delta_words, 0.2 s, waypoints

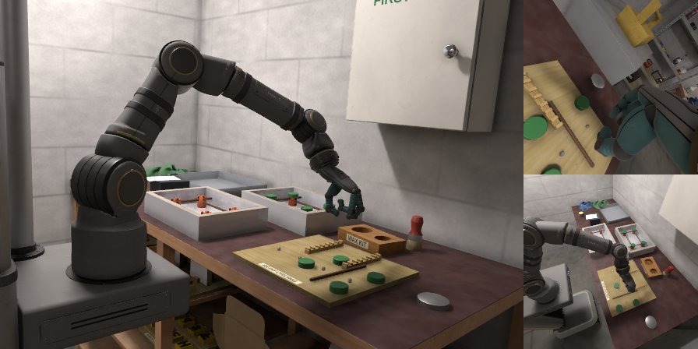R 187 244 938, -4 100 -4, 75 0 -67, 9, tips 14 24 90, 15 55 91, 5 36 62. Camera 1199, 1 17 99, 100 -6 0

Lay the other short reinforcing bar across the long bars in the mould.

R right 10 down 60 near 10 cw 4 open 1t500500500i500500500m500501500
